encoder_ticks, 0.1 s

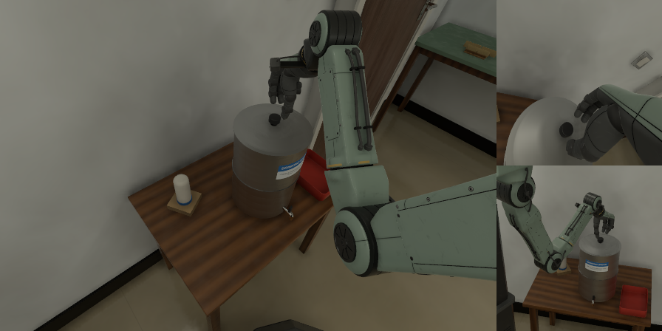R joints 3 16 112 1 -92 -1, 642 -3 1029, -1 0 -100, 100 -2 -1, 47, tips 20 23 149, 31 89 150, 8 89 150, -13 49 79. Torso joints 744. Base. Camera 101 247 1434, 64 -21 -74, -23 -97 7
2079,2230,3325,2060,1006,2033,47,20,23,149,31,89,150,8,89,150,-13,49,79,744,0,0,2048

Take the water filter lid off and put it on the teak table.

2069,2214,3288,2054,1062,2040,48,20,24,149,31,89,150,8,90,150,-13,49,80,744,0,0,2048
